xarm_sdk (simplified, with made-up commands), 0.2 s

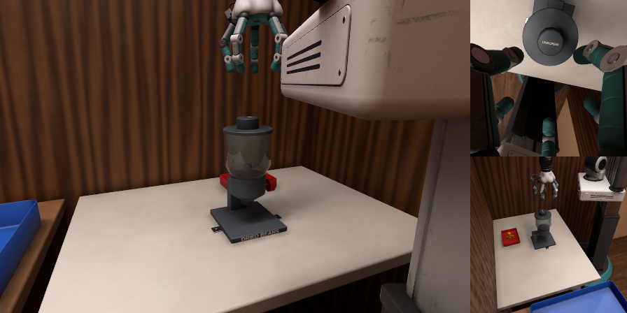R 376 238 394, 0 0 -100, -30 -95 0, 99, tips 0 -58 146, 55 -18 146, 34 47 146, -34 47 146, -54 -17 146. Base. Camera -259 276 360, 97 2 -26, 1 -100 -1
arm.set_servo_cartesian([376.0, 238.3, 394.3, 179.9, -0.1, -17.4])
arm.set_gripper_position(535)
arm.move_thumb(0.0, -58.0, 146.0)
arm.move_index(54.9, -18.0, 146.3)
arm.move_middle(33.8, 46.7, 146.4)
arm.move_ring(-33.6, 46.6, 146.1)
arm.move_little(-54.4, -17.4, 146.3)
base.move(0.0, 0.0, 0.0)

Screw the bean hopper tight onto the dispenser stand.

finish()
